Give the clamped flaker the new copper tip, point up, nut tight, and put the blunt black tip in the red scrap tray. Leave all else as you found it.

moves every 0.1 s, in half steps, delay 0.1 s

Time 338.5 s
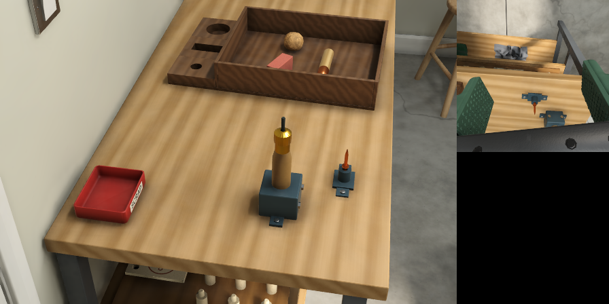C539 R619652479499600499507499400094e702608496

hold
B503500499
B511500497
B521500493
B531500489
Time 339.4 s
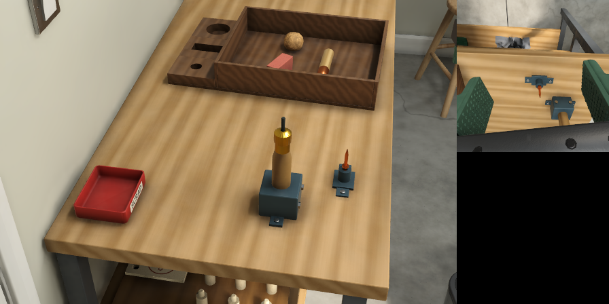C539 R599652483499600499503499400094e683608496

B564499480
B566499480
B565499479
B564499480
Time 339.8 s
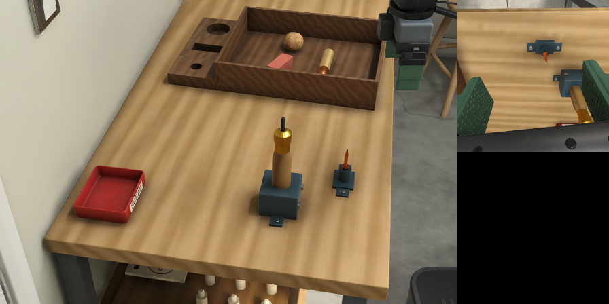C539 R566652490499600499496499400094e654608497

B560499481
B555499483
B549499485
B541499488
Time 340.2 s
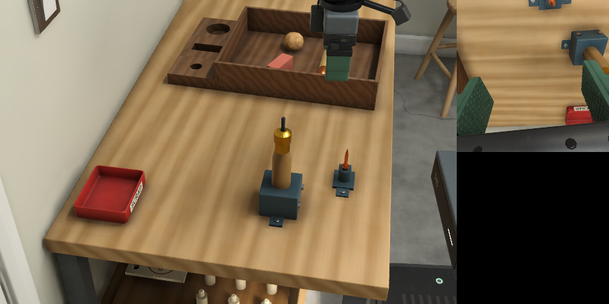C539 R540652498499600500490499400094e628608500

B532499491
B522500494
B511500498
hold
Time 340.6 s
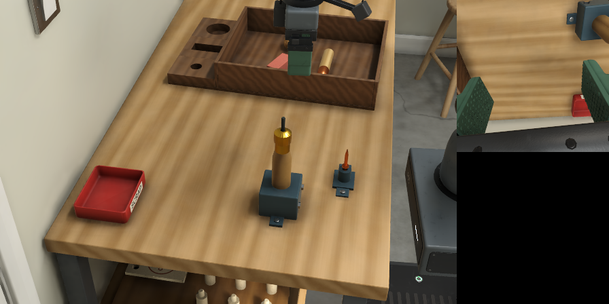C539 R527652502499600499488499401094e613608502

hold
hold
hold
R496494469500508500460
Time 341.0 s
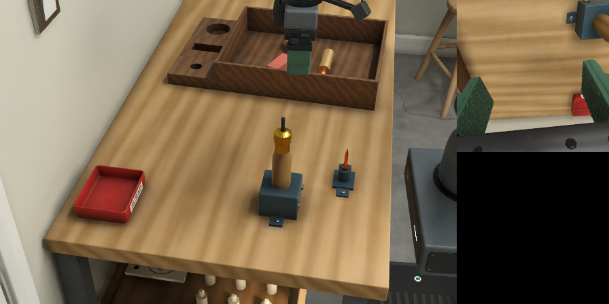C539 R527652502499600500488499401094e612608503

R490488436500518500460
R488486419501522499460
R487488415500524500460
R487492412500526500466
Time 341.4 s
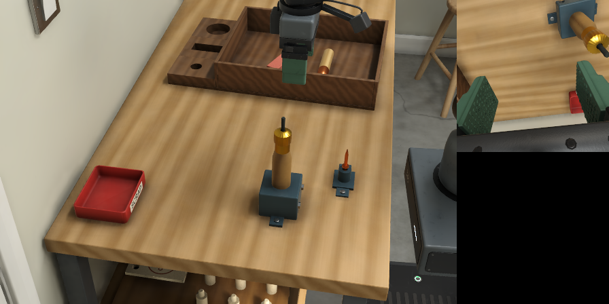C539 R526650490500600500477500403083e610608501

R487496415500526500500
R488508427500524500500
R492518447499520499500
R495514474
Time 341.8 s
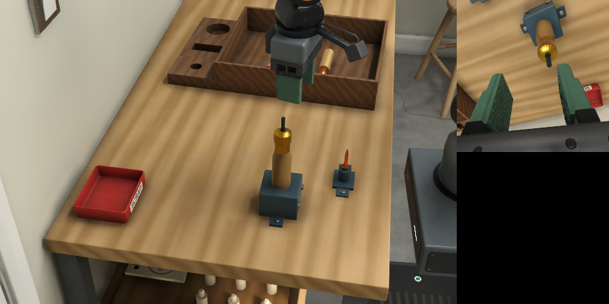C539 R523650471500600501457501410049e603610497

R499504493499504501500
hold
hold
R486526502500500500490
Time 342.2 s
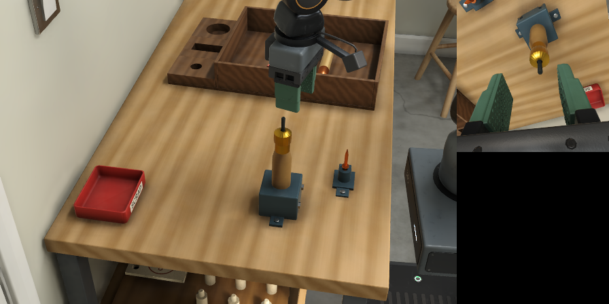C539 R523651468500600500453500411049e602610496

R476552503500502500500
R477568502
R489566502
R496552501
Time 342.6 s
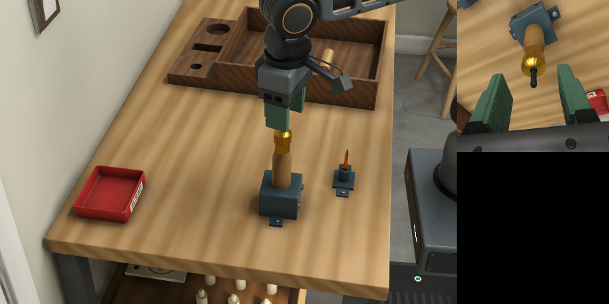C539 R519663469500600500453500412046e599611496

R499536501
R500526500
R500522500
R501514499
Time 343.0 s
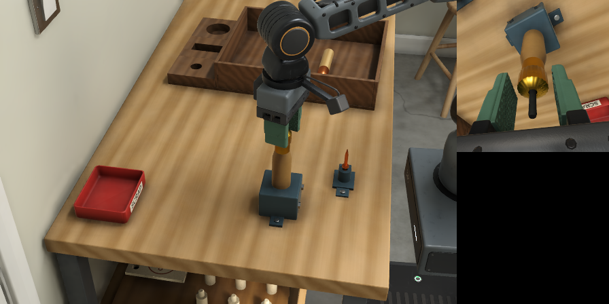C539 R518671469500600500453500412039e598611495

hold
hold
R499500501500500500461
hold
hold
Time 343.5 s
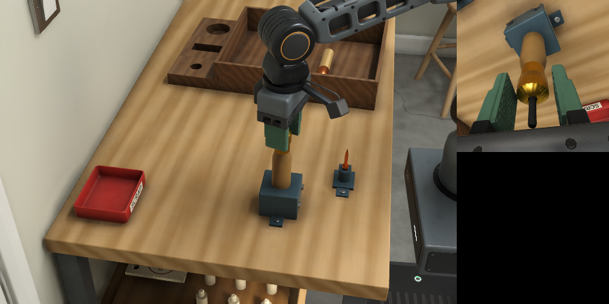C539 R518672469500600500453500412039e598611495

hold
hold
hold
hold
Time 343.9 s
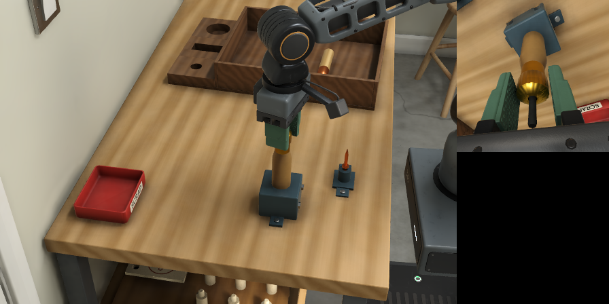C539 R518672469500600500453500412029e598611495

hold
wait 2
R500500500500456500500
R500500500500410500500
R500500500499392499500
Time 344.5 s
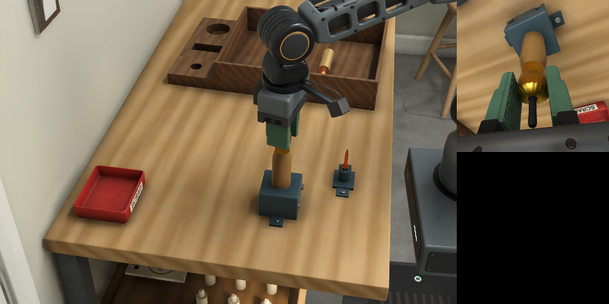C539 R518672469500600500465500406029e598611495

R500500500499392499500
R500500500499392499500
R501500501499392499500
R501500501499394499500
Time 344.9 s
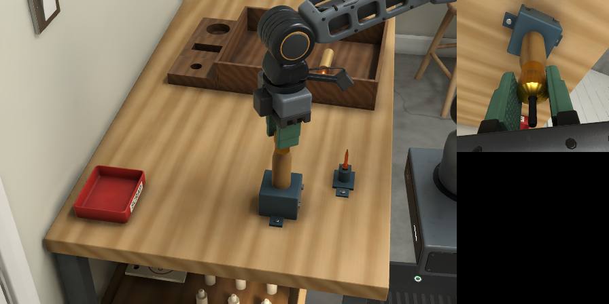C539 R518672469500600500545500411028e598611495

R501500501499394499500
R500500500499394499500
R500500500500392497500
R500500500500392497500
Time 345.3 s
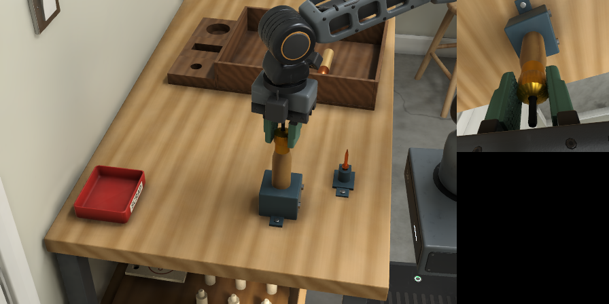C539 R518672469499600500592501462028e598611495

R500500500500394497500
R500500500500394497500
R500500500500392497500
R499500501500394497500
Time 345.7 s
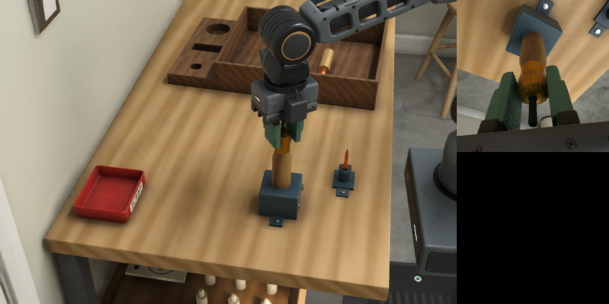C539 R518672469499600500586501551028e598611495

R499500501500394497500
R499500501500392497500
R499500501500400497510
R500500500501438499508
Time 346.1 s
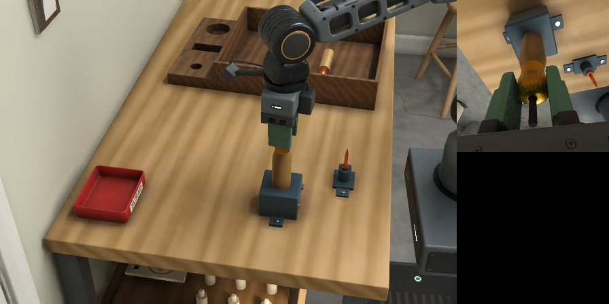C539 R518672469499600499521501598028e598611495

hold
hold
hold
hold
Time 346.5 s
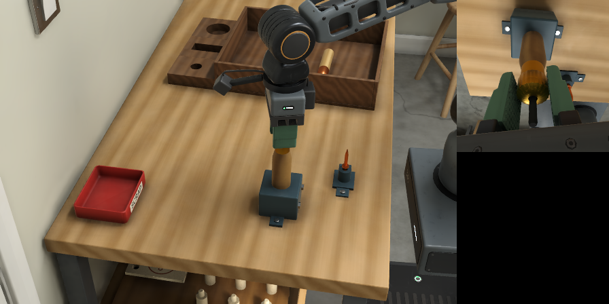C539 R518672469500600500494500600035e598611495

R500498500500508500500
R499498501500544500500
R499500501500586500500
R500500500500604500500
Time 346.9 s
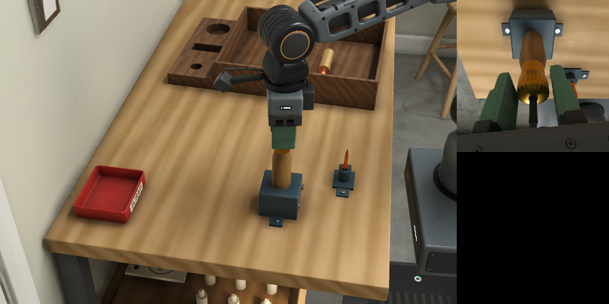C539 R518672469500600500509500600036e598611495

R500500500500606500500
R500500500501606501500
R500500500501608501500
R501500499500608500500
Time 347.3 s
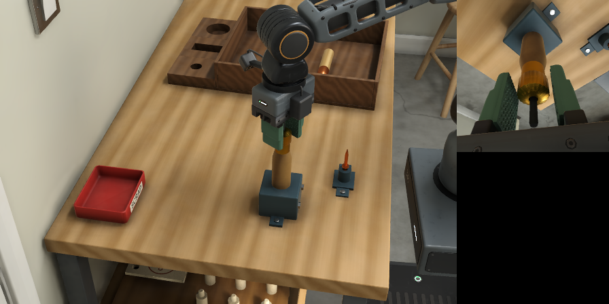C539 R518672469500600500572500570036e598611495

R500500500500606500500
R500500500500606500500
R500500500500606500500
R501500501500606500500
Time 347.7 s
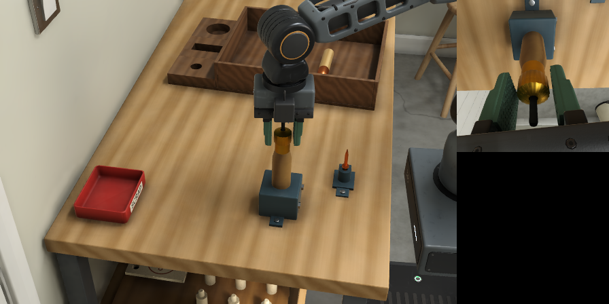C539 R518672469500600500599500485036e598611495

R500500500501608499500
R500500500503608500500
R500500500501606501500
R500498500500608500500
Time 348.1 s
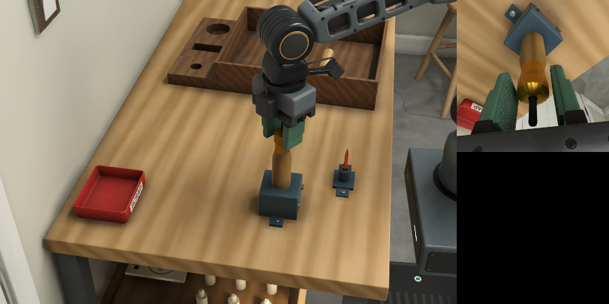C539 R518672469500600500556500417036e598611495

R499500501500608500500
R500500500501606501500
R501500501501606501500
R500500500500608500500
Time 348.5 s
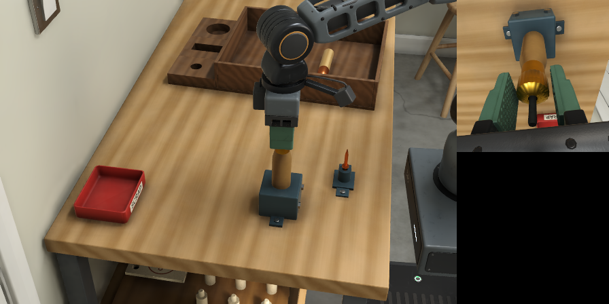C539 R518672469500600500478500403036e598611495

R500500500500608500500
R500500500501606501500
R500500500501606501500
R500500500500606500500
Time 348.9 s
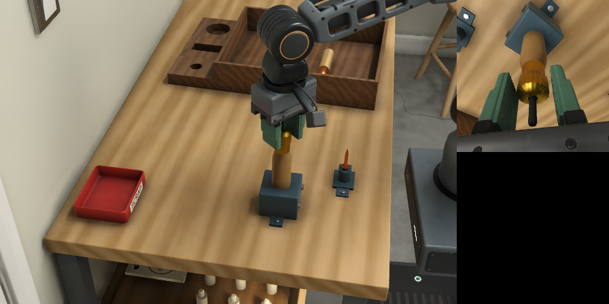C539 R518672469500600500413500450036e598611495

R500500500500606500500
R500500500501608501500
R500500500501608501500
R500498500501606501500
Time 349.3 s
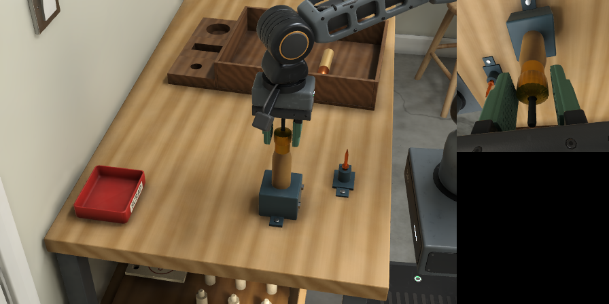C539 R518672469500600500405500530036e598611495

R500498500500600500500
R500500500500562500500
hold
R500500500500502500500
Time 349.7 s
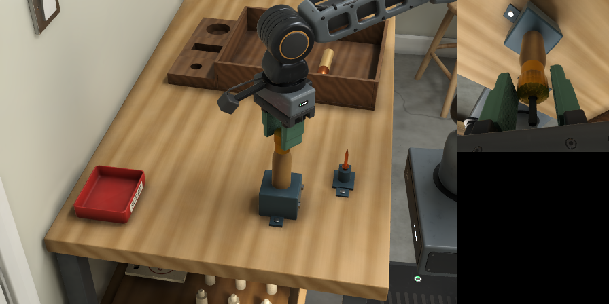C539 R518672469500600500444500583036e598611495

R500500500500500500463
hold
hold
hold
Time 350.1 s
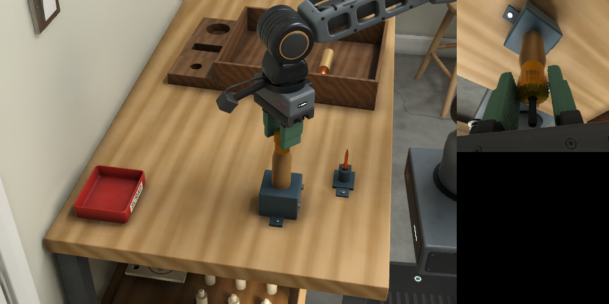C539 R518672469500600500445500584029e598611495

hold
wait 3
R500500500500454500500
R500500500500408500500
R500500500499394499500
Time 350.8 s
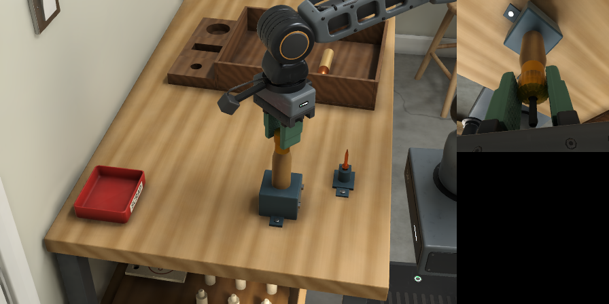C539 R518672469500600500434500575028e598611495

R500500500499394499500
R500500500499394499500
R501500499499394499500
R501500499499394499500
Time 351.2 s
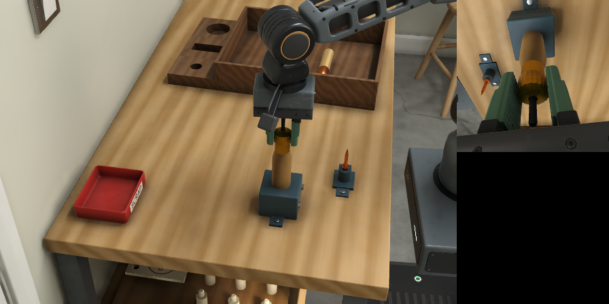C539 R518672469500600500400500503028e598611495

R501500499499394499500
R501500499500392497500
R501500499500392497500
R503500500499392496500
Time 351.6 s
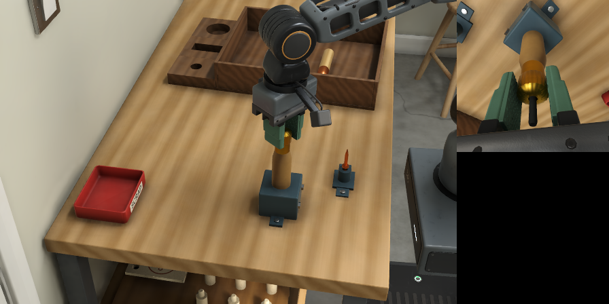C539 R518672469499600500430499429028e599611495

R503500500500394497500
R503500500500394497500
R503500500500394497500
R501500501500392497500
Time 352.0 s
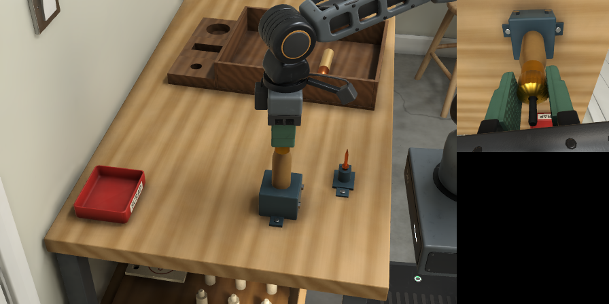C539 R518672469499600499504499400028e599611496

R501500501501394499500
R501500501501394499500
R501500501501394499500
R501500501501392499500
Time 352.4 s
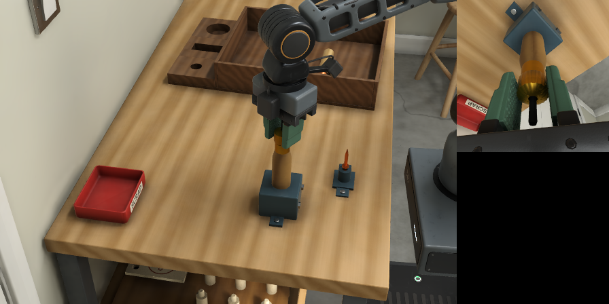C539 R518672469500600500576500435028e598611495

R500500503500392497500
R500500503500392497500
R500500503499394499500
R499500501499394499500
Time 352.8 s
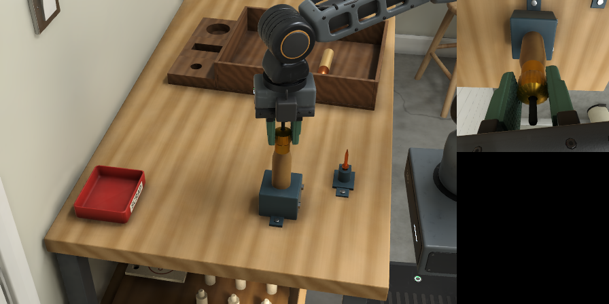C539 R518672469500600500599500512028e598611495

R499500501500392497500
R499500501501392499500
R500500500501394499500
R500500500500394497500
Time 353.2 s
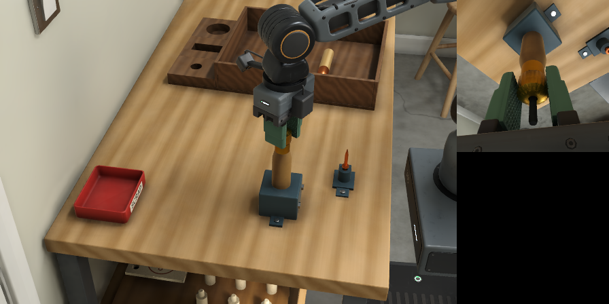C539 R518672469500600500558500581028e598611495

R500500500500400497510
R499500501500438500508
hold
R500500500501498499500
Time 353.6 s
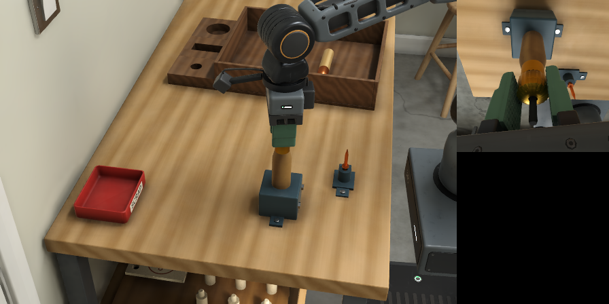C539 R518672469500600500495500600028e598611495

R501500499501508499500
R500500500500546500500
R500500500500586500500
R500500500500604500500
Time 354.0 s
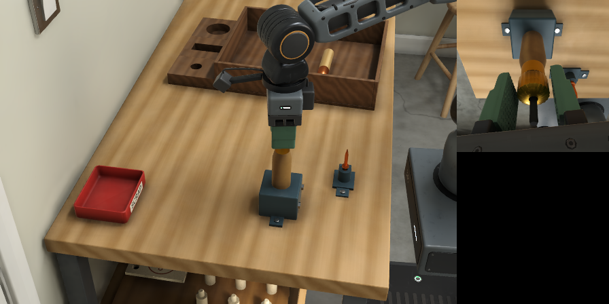C539 R518672469500600500509500600036e598611495

R501498499501606501500
R501498501501606501500
R500500500500606500500
R500500500500608500500
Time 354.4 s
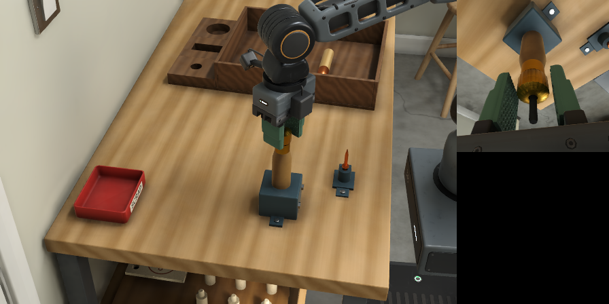C539 R518672469500600500578500562036e598611495

R501500501501608501500
R501500501501608501500
R500500500500606500500
R497500500500606500500
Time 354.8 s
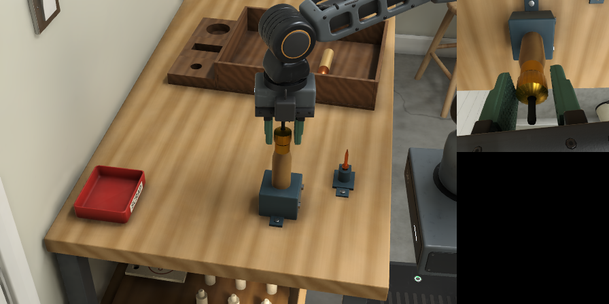C539 R518672469500600500599500484036e598611495

R499500501500606500500
R500500500500606500500
R500500500501606501500
R500500500501608501500
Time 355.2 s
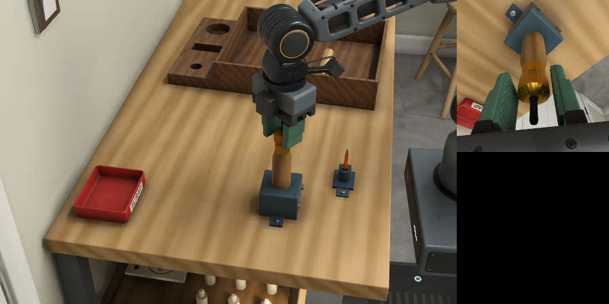C539 R518672469500600500556500417036e598611495

R500500500500608500500
R500500500500606500500
R500500500500606500500
R500500500500608500500
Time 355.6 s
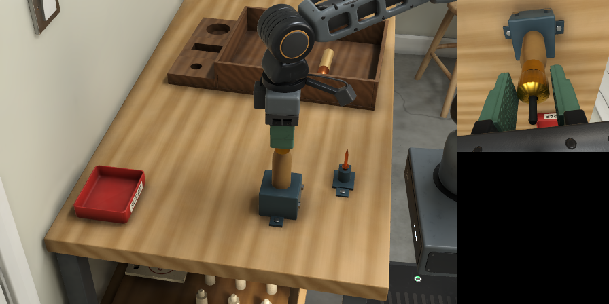C539 R518672469500600500478500403036e598611495

R500500500501608501500
R500500500501606501500
R500498500500606500500
R501500501500606500500
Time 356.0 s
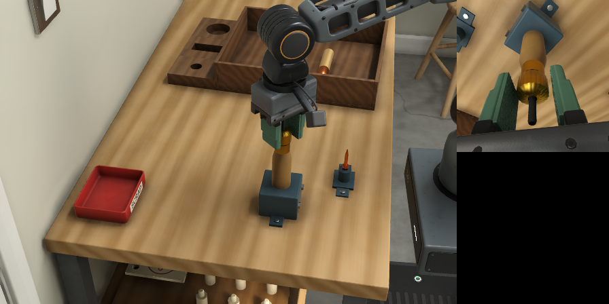C539 R518672469500600500413500451036e598611495

R500500500501606501500
R500500500501606501500
R500500500500608500500
R500500500500608500500
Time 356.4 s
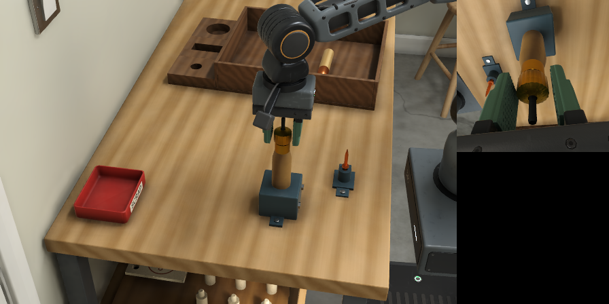C539 R518672469500600500404500529036e598611495

R500500500501600501500
R500500500501562501500
R500500500500520500500
hold
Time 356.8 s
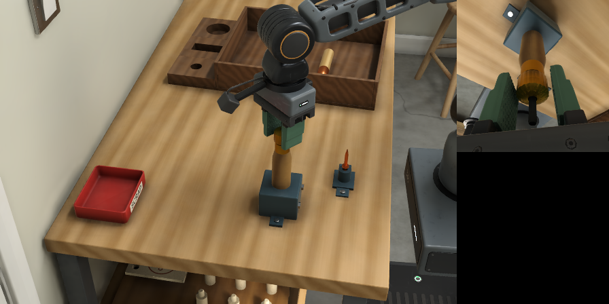C539 R518672469500600500444500583036e598611495

R500500500500500500463
hold
hold
hold
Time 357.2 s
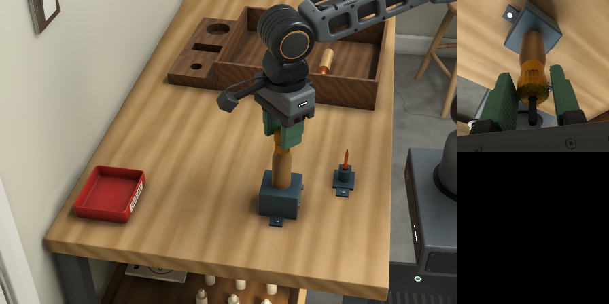C539 R518672469500600500445500584031e598611495

hold
hold
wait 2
R500500500500454500500
R500498500499408499500
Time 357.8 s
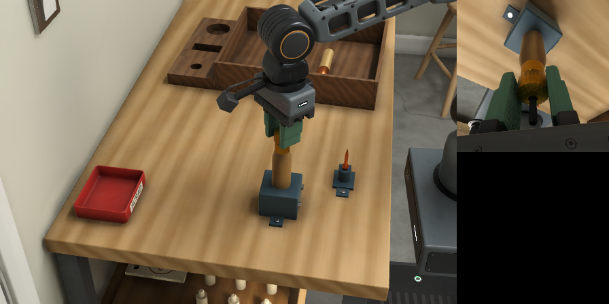C539 R518672469500600500441500581028e598611495

R500498500499394499500
R500498500499394499500
R500498500499394499500
R501498499499392499500
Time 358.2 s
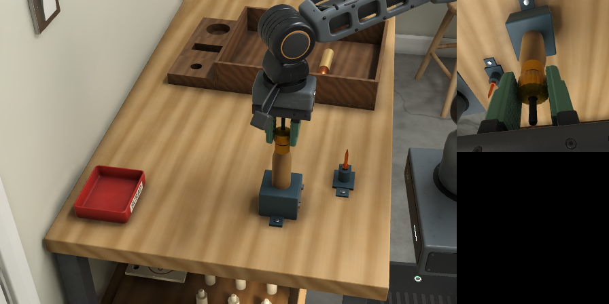C539 R518672469500600500401499513028e598611495

R501498499499394499500
R501498499500394497500
R503498500500392497500
R503498500500394497500
